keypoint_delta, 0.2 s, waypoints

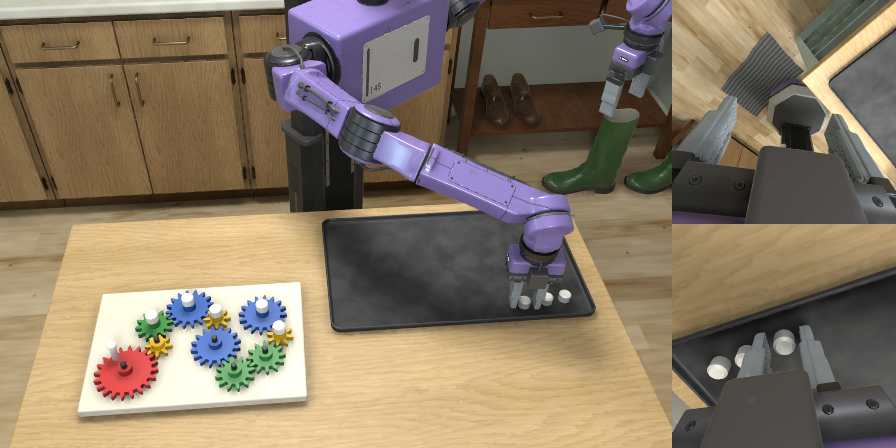R 351 1021 883, 0 100 0, -100 0 6, 33. L 567 788 1205, 0 100 0, -75 0 -66, 94. Base. Camera 1912, 0 68 73, 100 1 0

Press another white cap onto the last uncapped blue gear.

R500500500500500500500501500 L500500500 B500500500
